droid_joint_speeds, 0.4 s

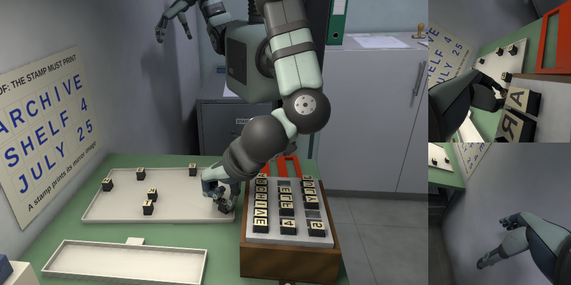R joints 170 41 89 142 80 -41 14, 282 -139 251, 0 0 -100, 100 0 0, 81, tips 13 -10 103, 18 89 104, 3 90 105, -11 90 102. L joints 143 33 -55 95 -67 -41 -80, 367 448 30, 1 0 -100, -45 89 0, 6, tips 13 -26 104, 13 -53 105, 5 -36 62, -9 -34 55. Torso joints 606. Base. Camera 547 906 425, -30 -83 -47, -93 37 -5

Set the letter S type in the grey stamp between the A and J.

[0.00, 0.00, 0.00, 0.00, 0.00, 0.00, 0.00, 0.00, 0.000, 0.000, 0.000, 0.000, 0.000, 0.000, 0.000, 0.000, 0.000, 0.000, 0.000, 0.000, 0.35, -0.10, -0.09, -0.06, -0.11, -0.29, 0.30, 1.00, 0.002, -0.009, -0.003, 0.002, 0.006, -0.003, 0.000, 0.000, -0.007, 0.000, 0.000, -0.007, 0.000, 0.000, 0.000, 0.000]
